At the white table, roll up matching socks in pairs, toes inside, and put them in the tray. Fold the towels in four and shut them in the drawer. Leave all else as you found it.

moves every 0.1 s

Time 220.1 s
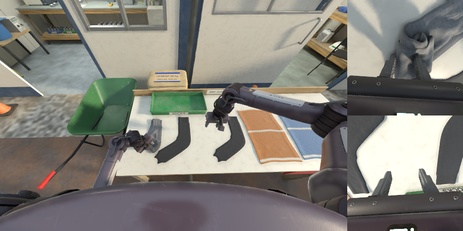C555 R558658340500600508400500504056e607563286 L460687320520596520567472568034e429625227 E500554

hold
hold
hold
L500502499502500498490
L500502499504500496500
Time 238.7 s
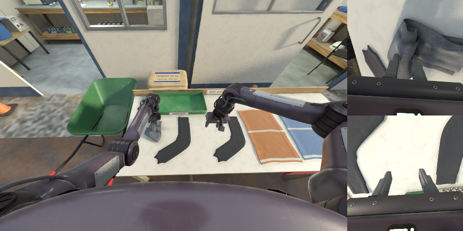C555 R558658339500600508400500504056e607563285 L466676344496590456508545589024e452608281 E500554

L500485498514503498500
L500488495514503498500
L500490494515504498500
L500492493516505498500
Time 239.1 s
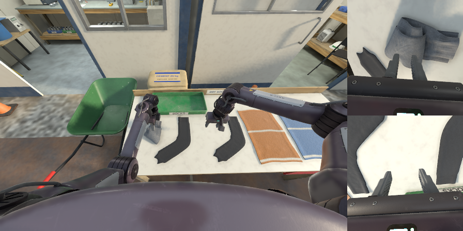C555 R558658340500600508400500504056e607563285 L466671343497597477514523596024e451618267 E500554

L500493491515506497500
L499496488514507496500
L497499486513507496500
L496501484513508496500
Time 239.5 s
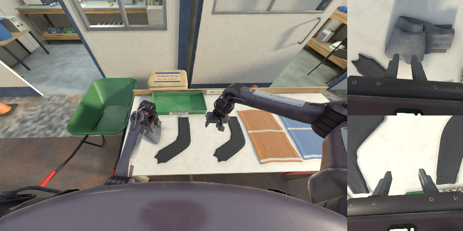C555 R558658340500600508400500504056e607563286 L466669339501600499524501597024e449624251 E500554

L496501484513509496500
L496501483513509496500
L497501484512508496500
L497501487509507497500
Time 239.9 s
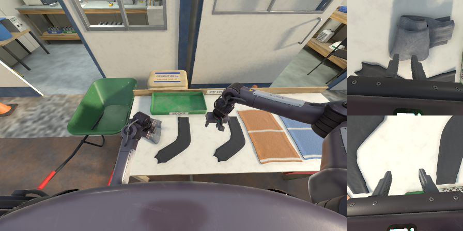C555 R558658340500600509400500504056e607563286 L465669332508598518536480591024e446626234 E500554

L498500491507505498500
hold
hold
hold
